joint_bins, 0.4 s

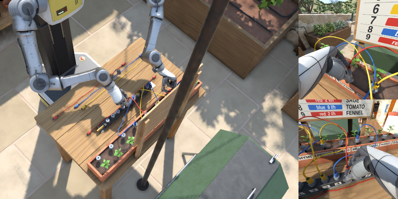R joints 36 29 -59 99 2 -66 116, 686 -51 75, 27 50 -82, 87 -50 -2, 0, tips 18 40 122, 19 64 124, 7 49 67, -11 47 60. L joints 74 40 -99 82 25 -52 153, 829 134 138, 41 -42 -81, -71 -71 1, 0, tips 18 -41 122, 18 -65 124, 7 -49 67, -11 -47 59. Torso joints 789. Base. Camera 1229 -707 1708, -25 41 -88, 72 68 11

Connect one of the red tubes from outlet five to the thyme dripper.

127 127 127 127 125 129 129 0 128 128 128 128 128 128 128 128 128 128 128 128 121 126 136 124 123 127 124 0 128 128 128 128 128 128 128 128 128 128 128 128 127 128 128 128
